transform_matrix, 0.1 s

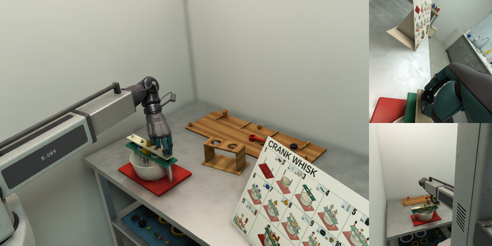R 641 105 1013, 0 0 -100, -25 -97 0, 22, tips 16 27 122, 23 64 123, 6 65 123, -8 28 64, -17 31 56. Base. Camera 176 -913 1701, 42 78 -47, 84 -52 -11
matrix: 0.967 -0.254 0.000 0.641 -0.254 -0.967 0.003 0.105 -0.001 -0.002 -1.000 1.013; gripper: 0.022; thumb: 0.016 0.027 0.122; index: 0.023 0.064 0.123; middle: 0.006 0.065 0.123; ring: -0.008 0.028 0.064; little: -0.017 0.031 0.056
base: 0.000 0.000 0.000

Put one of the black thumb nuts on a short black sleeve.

matrix: 1.000 0.017 0.000 0.641 0.017 -1.000 0.001 0.105 0.000 -0.001 -1.000 1.013; gripper: 0.023; index: 0.023 0.065 0.123; middle: 0.006 0.066 0.123; little: -0.016 0.031 0.057
